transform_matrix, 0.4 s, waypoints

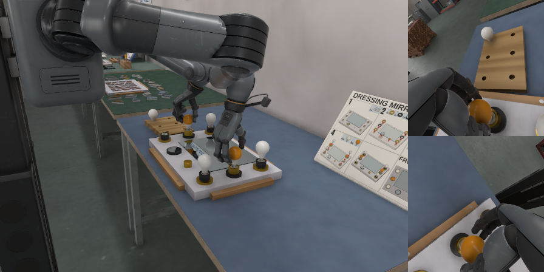R 497 -114 109, 37 17 -91, -88 -23 -41, 53, tips 16 12 123, 27 82 124, 6 81 125, -13 41 66. L 496 258 108, 10 -7 -99, 66 -74 12, 36, tips 17 -17 124, 26 -70 124, 6 -68 124, -14 -43 56. Base. Camera 19 -869 507, 41 84 -36, 90 -44 1
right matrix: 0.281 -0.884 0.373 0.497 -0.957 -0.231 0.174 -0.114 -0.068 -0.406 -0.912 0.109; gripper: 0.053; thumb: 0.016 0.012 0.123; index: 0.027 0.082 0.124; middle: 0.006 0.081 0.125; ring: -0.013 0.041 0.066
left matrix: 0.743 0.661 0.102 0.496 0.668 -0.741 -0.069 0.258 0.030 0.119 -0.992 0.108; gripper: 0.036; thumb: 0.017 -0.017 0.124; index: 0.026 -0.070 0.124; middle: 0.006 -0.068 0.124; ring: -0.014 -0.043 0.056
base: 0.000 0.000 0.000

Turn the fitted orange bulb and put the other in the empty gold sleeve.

right matrix: 0.839 -0.520 0.159 0.497 -0.538 -0.753 0.379 -0.117 -0.078 -0.403 -0.912 0.109; gripper: 0.054; thumb: 0.016 0.011 0.124; middle: 0.006 0.082 0.124
left matrix: 0.742 0.663 0.100 0.496 0.669 -0.740 -0.068 0.257 0.029 0.117 -0.993 0.106; gripper: 0.021; thumb: 0.019 -0.037 0.120; index: 0.025 -0.060 0.122; middle: 0.006 -0.061 0.122; ring: -0.013 -0.043 0.056
base: 0.000 0.000 0.001
